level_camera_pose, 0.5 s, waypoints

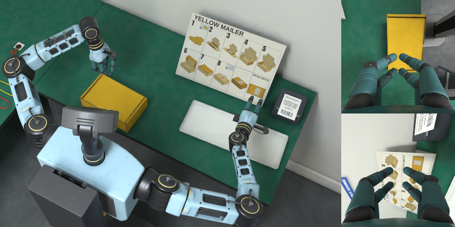R 401 1519 966, 41 15 90, -6 99 -13, 20, tips 18 -18 131, 19 18 131, -19 17 131, -19 -18 131. L -197 1486 1090, 22 97 -14, -52 0 -85, 3, tips 19 9 131, 19 -9 131, -19 -9 131, -19 9 131. Base. Camera 1692, 4 86 51, 100 -4 0
R600880491541515590494599487020t500500500i500500500m500500500r500500500 L451872523522597486448500415003t500500500i500500500m500500500r500500500 B500500500

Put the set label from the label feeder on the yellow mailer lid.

R601880491541514590495599487019 L451871522522597486448500415003 B512385500
